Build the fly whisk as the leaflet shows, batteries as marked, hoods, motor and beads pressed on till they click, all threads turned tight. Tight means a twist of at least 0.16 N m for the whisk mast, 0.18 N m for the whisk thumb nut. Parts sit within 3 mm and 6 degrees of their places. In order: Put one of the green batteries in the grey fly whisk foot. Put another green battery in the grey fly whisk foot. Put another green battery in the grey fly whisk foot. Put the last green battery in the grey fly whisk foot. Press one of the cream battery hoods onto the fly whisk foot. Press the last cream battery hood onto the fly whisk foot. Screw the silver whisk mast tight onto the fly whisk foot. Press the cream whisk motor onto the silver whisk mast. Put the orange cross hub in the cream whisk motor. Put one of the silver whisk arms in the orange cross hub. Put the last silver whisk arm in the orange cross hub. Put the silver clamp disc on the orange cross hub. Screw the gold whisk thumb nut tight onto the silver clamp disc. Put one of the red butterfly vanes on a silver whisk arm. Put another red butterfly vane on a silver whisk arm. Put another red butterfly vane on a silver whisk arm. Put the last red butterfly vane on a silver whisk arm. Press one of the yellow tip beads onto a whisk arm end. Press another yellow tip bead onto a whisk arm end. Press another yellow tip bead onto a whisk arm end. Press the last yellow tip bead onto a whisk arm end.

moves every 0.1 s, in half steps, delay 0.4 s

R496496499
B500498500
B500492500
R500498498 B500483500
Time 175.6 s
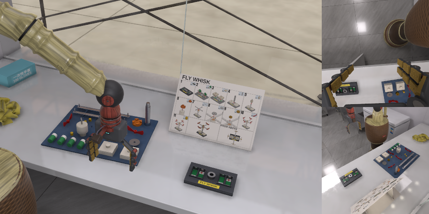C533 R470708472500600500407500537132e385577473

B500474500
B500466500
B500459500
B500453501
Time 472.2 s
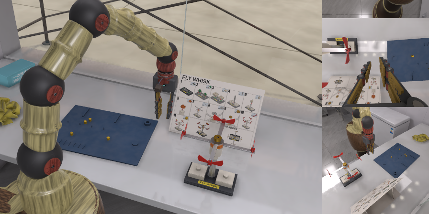C533 R511712556500600500404501529027e455586486

R400520546
R400524546
R403530544501498502500
R407538545
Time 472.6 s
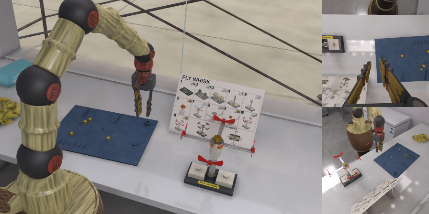C533 R490717566501600500404501528027e447586490

R414550541
R421566536
R435580529502498500500
R449592524
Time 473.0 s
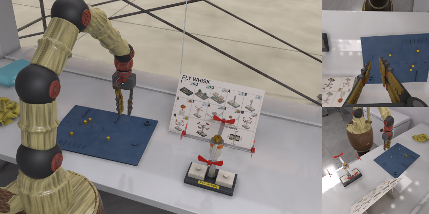C533 R469724576500600500404501527027e441588497

R465596516
R479594509501500502500
R493574504
R498550501
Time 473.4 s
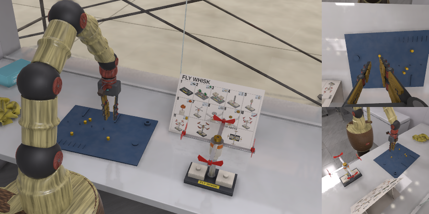C533 R453739584501600499403501526027e435595507

R500526498
R501510496
hold
R502498499
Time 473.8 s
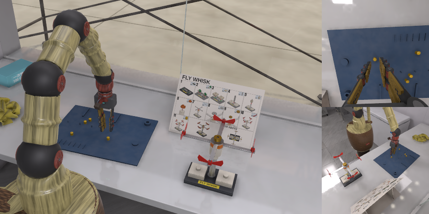C533 R449757586500600499403500526027e435606518

hold
hold
hold
hold
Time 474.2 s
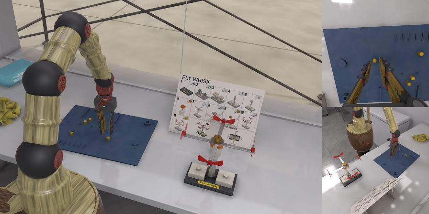C533 R449760586500600500403500526027e435608519

R503498497
R505498495
hold
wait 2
R500518498
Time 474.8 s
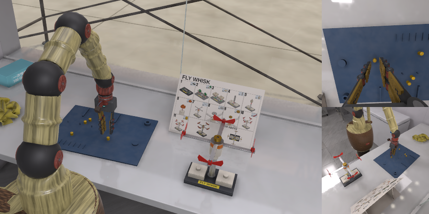C533 R449760586500600500403500526027e436608520

R500538498
R500546498
R502534500
R501520496
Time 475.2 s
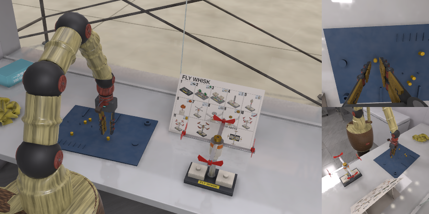C533 R449760586500600500403500526027e436608519

R501506496
R501500496
hold
R500498498500500500479
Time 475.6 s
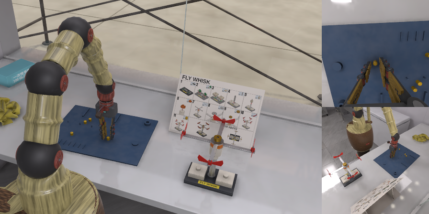C533 R449769586500600499403500526027e437614524

hold
R500496498
hold
hold
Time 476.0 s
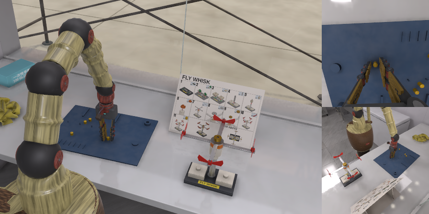C533 R449770586500600500403500526027e437615524

hold
hold
hold
hold
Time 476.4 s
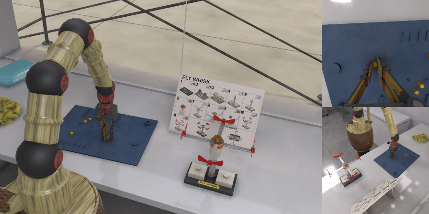C533 R449770586500600500403500526013e437615524

hold
R513472491
R528446480
R553430468
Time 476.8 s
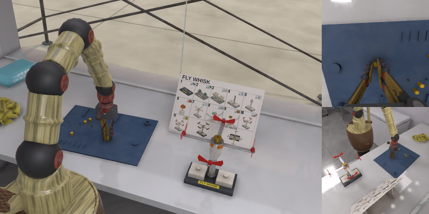C533 R449770586500600500403500526012e437615524

R571432454500502500500
R583434448
R585434447498502500500
R585436449
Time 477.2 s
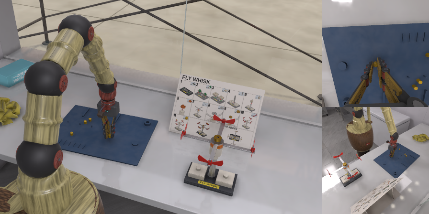C533 R453763583500600500403500526012e438611521

R585438449498502500500
R585436447
R585436447498502500500
R587436447
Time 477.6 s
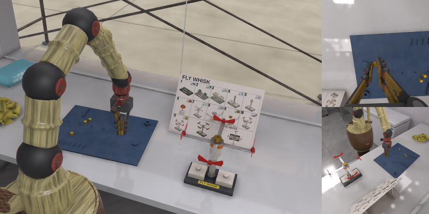C533 R470749573499600501404499527012e444601509

R587436447497504497500
R585436449
R583436448
R585436449498502500500
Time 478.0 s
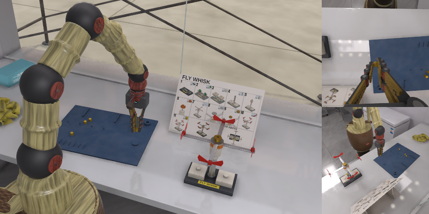C533 R488737563499600501404499528012e450593498

R587434449
R585438447498502500500
R585440447
R585450449499502498500
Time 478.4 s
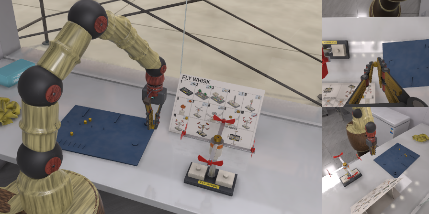C533 R506724552500600500405500530012e454588488

R580464452
R559490463498502500500
R534508479
R512514493
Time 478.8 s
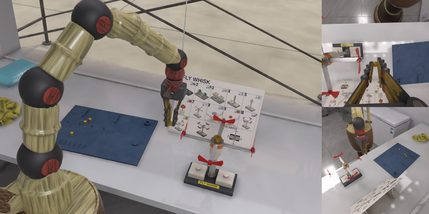C533 R524711542499600501405499531012e458585481

R500508498
R497500497
hold
hold
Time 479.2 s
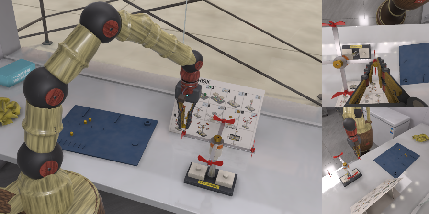C533 R535710535499600500405499532012e464586479

hold
hold
hold
R494496501
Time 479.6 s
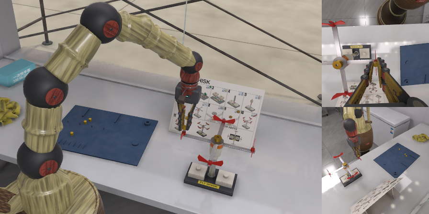C533 R535711535499600500405500532012e464587479

R492496500
hold
hold
hold
R500504502
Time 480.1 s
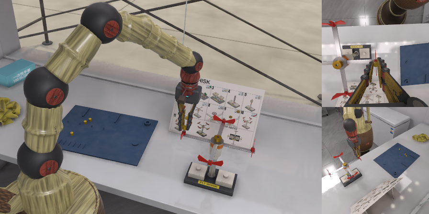C533 R535711535499600500405500532012e464587479

R499512504
R499514504
R498508501
hold
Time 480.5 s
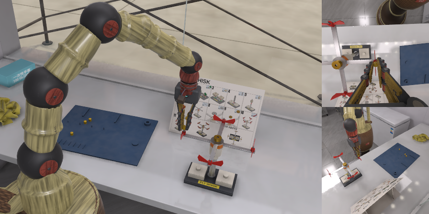C533 R535711535499600500405500532012e464587479

R497498497
hold
hold
R498504500
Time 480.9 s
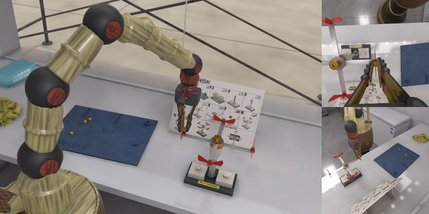C533 R535714536499600499405500532012e465588480

R496512499
R496514499
R496514499
hold
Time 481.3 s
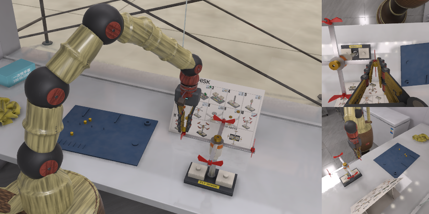C533 R535714536499600500405500532012e465588480

hold
R497508497
R497502497
R497496497
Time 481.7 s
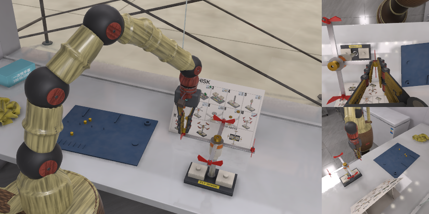C533 R535716536500600500405500532012e466589481

R497492497
R497490497
hold
hold
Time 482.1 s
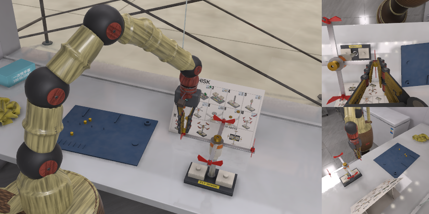C533 R535716536500600500405500532012e466589481

R496492499500500500511
hold
hold
hold
hold
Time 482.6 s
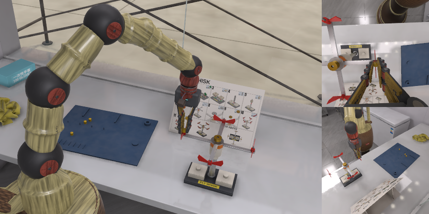C533 R535716536500600500405500532012e465588480

hold
hold
hold
Re507496506
hold
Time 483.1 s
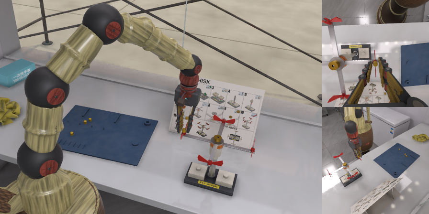C533 R535715536500600500405500532024e465588480

hold
hold
hold
R494472501
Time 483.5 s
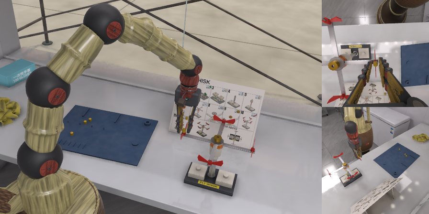C533 R535715536499600499405499532024e465588481

R483454504500500500503
R450458519500502500500
R418484531500504500500
R402506540500504500500
R401522542500504500500
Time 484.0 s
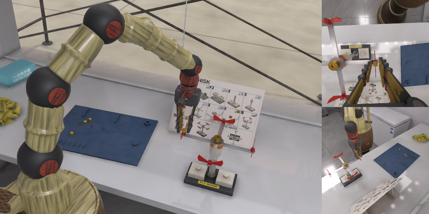C533 R535714536499600499405499532024e465587480

R404532540
R406534541502504500500
R404536538501504502500
R402534538501504502500
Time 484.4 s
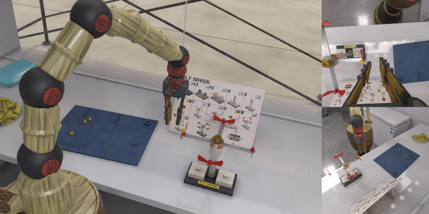C533 R521709542500600500406500534027e456583480

R404534538502504500500
R404534538502504500500
R404536538501504502500
R406536541501504502500
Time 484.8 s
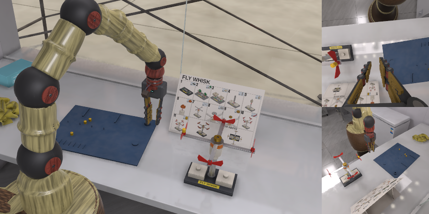C533 R501717551500600499407500537027e450584484

R406536541
R406534541502504500500
R406534539
R406534539501504502500
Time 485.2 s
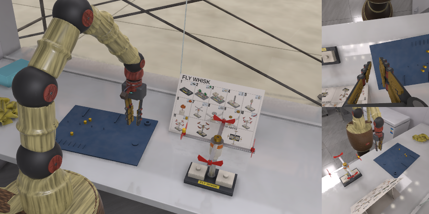C533 R481725559500600499408501540027e443585489

R406536539501504502500
R408536539501504502500
R408534539501504502500
R408534539501504502500
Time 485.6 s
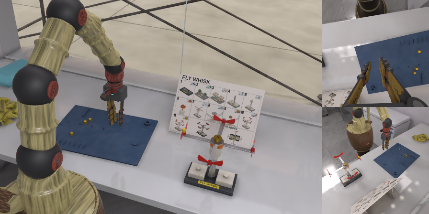C533 R461733568501600499409501542027e437588497

R406536539501504502500
R408534541
R408534541504504501500
R408534539
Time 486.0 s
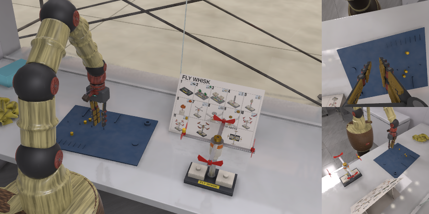C533 R441741577501600499411501545027e429594506

R415536537501504502500
R426536533
R449532523501502502500
R470524511
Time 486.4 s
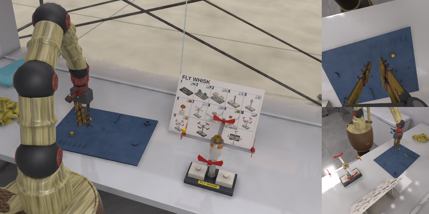C533 R421749585501600499412501548027e420600515

R489514503
R498506500
hold
hold
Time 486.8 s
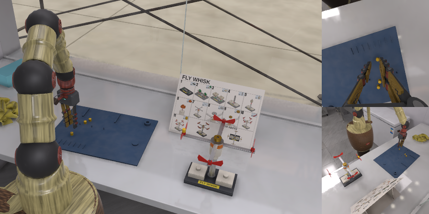C533 R405757592501600499413501549027e412608522

hold
hold
hold
R505496497
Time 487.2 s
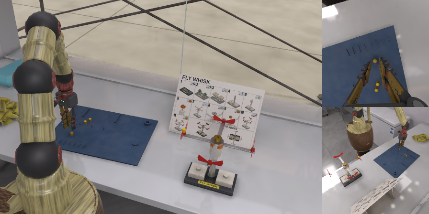C533 R403760593500600500413500550027e411610523

hold
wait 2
R502518499
R502540500
R502546499
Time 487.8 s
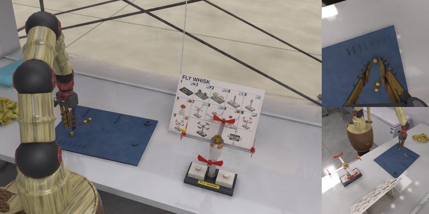C533 R404760593500600500413500549027e411610523

R500536498
R501520496
R501508494
hold
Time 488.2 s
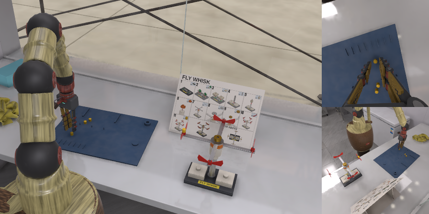C533 R404764593500600500413500549027e411613526

R500498498
R500498500500500500480
hold
hold
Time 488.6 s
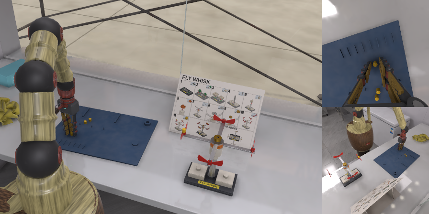C533 R404770593500600500413500549027e411616528

hold
hold
hold
hold
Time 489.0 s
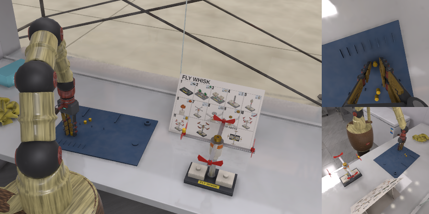C533 R404770593500600500413500549027e411617528

hold
hold
hold
hold
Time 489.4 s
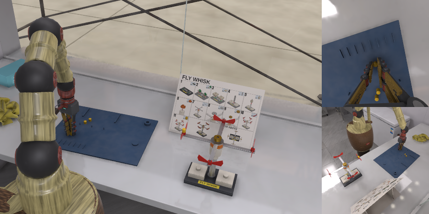C533 R404770593500600500413500549013e411616528

hold
R515474489502504500500
R530452477502508500500
R557442460500514500500
R577448445498520500500
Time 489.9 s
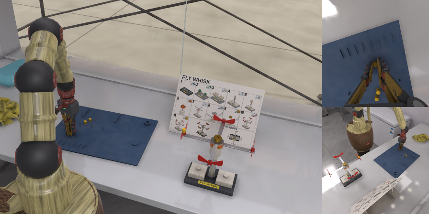C533 R404770593500600500413500549012e411616528

R587452441498522500500
R589456439498524500500
R589458439498524500500
R589458438499524498500
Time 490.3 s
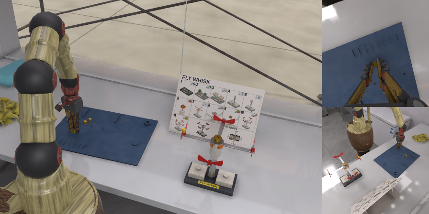C533 R412762587500600500417500556012e415609523

R589458438499522498500
R589458438498522500500
R591458438498522500500
R591456438497524497500
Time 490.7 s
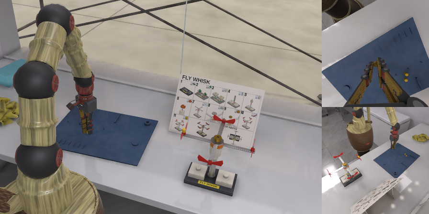C533 R431753575499600501428499569012e425600512

R591456440497524497500
R589456439499524498500
R589458438498522500500
R589458438498522500500
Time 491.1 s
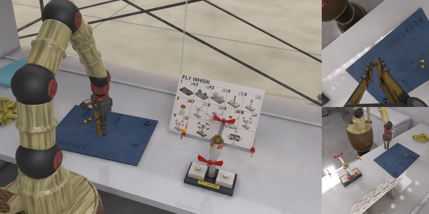C533 R449744563499600501440499580012e433592500

R591458438498524500500
R591456440497524497500
R591456440497524497500
R591456440499522498500
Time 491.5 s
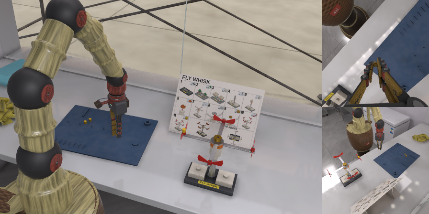C533 R468736550499600501454499589012e439586489

R589458438498522500500
R589456439498524500500
R591456440497524497500
R591456440497522497500
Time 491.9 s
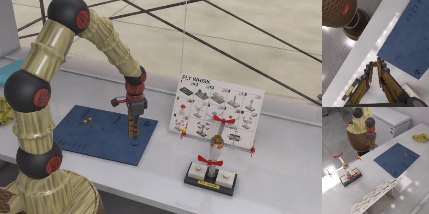C533 R487727538499600500471499596012e444582479

R589456439499522498500
R589456439498524500500
R589456439498524500500
R591456440496524499500
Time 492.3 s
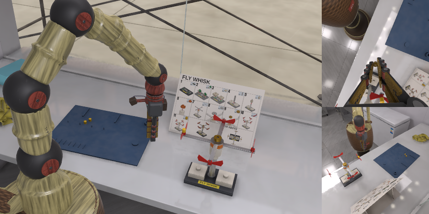C533 R506718525499600500487500599012e447580471

R589458439497522497500
R589458439499522498500
R589464438499524498500
R591474438498524500500
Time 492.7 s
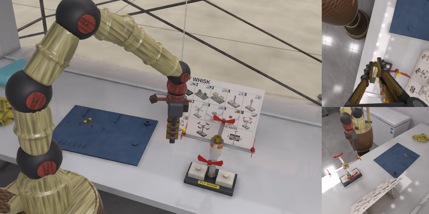C533 R524710513498600500504500600012e452579466

R584498442498522500500
R574522450498520500500
R547534468499514498500
R520532486
